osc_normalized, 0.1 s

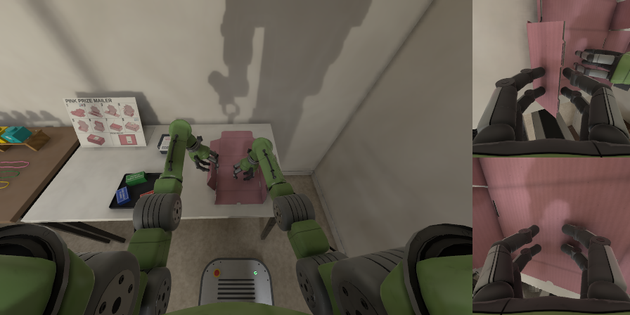R 565 -27 25, 1 35 -94, 2 -94 -35, 35, tips 18 -26 147, 18 25 147, -18 24 147, -18 -26 147. L 556 124 128, 1 -36 -93, 1 -93 36, 27, tips 18 25 147, 18 -18 145, -18 -18 145, -18 25 146. Base. Head 0 52. Camera 103 -2 774, 62 0 -79, 0 -100 0

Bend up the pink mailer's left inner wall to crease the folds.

[0.001, 0.002, 0.000, 0.000, 0.000, 0.000, 0.36, 0.000, 0.000, 0.000, 0.000, 0.000, 0.000, 0.000, 0.000, 0.000, 0.000, 0.000, 0.000, -0.048, 0.025, 0.061, 0.064, -0.030, 0.001, 0.50, 0.000, 0.000, 0.000, 0.000, -0.016, 0.001, 0.000, -0.013, -0.005, 0.000, 0.000, 0.000, 0.000, 0.000, 0.000, 0.000, 0.000]
